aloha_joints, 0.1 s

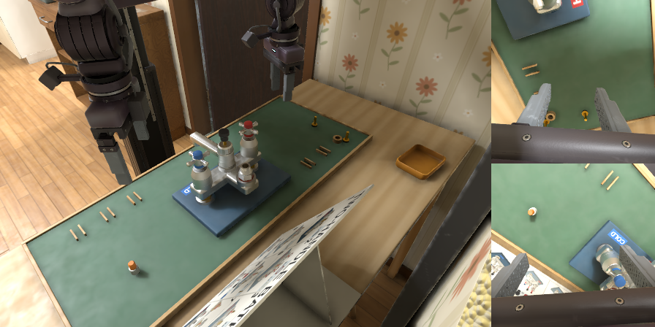R joints 101 44 -111 104 -74 4 98, 469 -196 233, 0 0 -100, -78 63 0, 110. L joints 107 44 -127 113 -62 1 -130, 424 204 193, 0 0 -100, -97 26 0, 53. Torso joints 836. Base. Camera 934 -297 580, -60 45 -66, 62 78 -4
[1.860, 0.775, -2.211, 1.975, -1.089, 0.020, -2.262, 0.48, 1.757, 0.761, -1.942, 1.817, -1.300, 0.069, 1.717, 1.00, 0.836, 0.000, 0.000, 0.000]

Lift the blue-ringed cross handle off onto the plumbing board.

[1.859, 0.775, -2.212, 1.974, -1.089, 0.020, -2.263, 0.48, 1.770, 0.739, -1.961, 1.818, -1.284, 0.078, 1.738, 1.00, 0.836, 0.000, 0.000, 0.000]
